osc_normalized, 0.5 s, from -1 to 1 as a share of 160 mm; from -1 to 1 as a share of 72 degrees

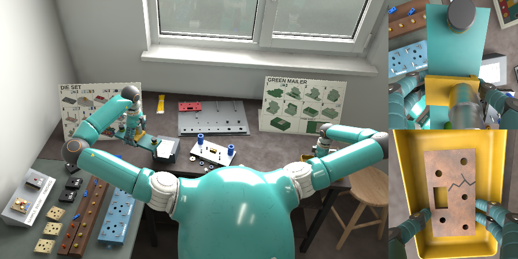R 380 -517 770, -3 -6 -100, -97 23 1, 67, tips 0 -43 145, 12 42 147, -12 41 146. L 455 334 989, 0 -1 -100, 84 -54 1, 65, tips 0 41 145, 12 -41 146, -12 -41 146. Base. Camera -542 209 1979, 71 -9 -69, -12 -99 1

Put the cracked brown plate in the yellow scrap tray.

[-0.001, -0.006, 0.102, 0.000, 0.000, 0.000, -0.18, 0.000, -0.019, 0.001, 0.000, 0.029, -0.003, 0.000, 0.030, 0.003, 0.000, 0.000, 0.000, 0.000, 0.000, 0.000, 0.21, 0.000, 0.000, 0.000, 0.000, 0.000, 0.000, 0.000, 0.000, 0.000, 0.000, 0.000, 0.000]
